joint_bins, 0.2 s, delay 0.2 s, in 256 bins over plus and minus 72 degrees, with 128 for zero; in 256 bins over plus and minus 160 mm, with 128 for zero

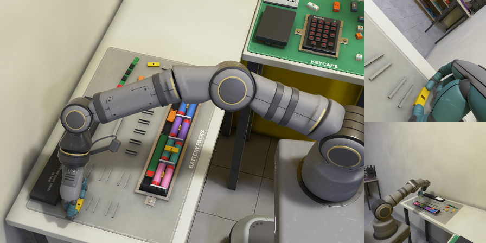R joints 14 67 40 49 0 62 -80, 611 132 -1, 0 0 -100, 15 99 0, 16, tips 14 19 91, 14 58 91, 5 37 56. Torso joints 428. Base. Camera 339 671 1049, 5 -60 -80, -99 -11 1

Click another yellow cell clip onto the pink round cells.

136 106 125 160 135 102 151 5 128 128 128 128 128 128 128 128 128 128 128 128 128
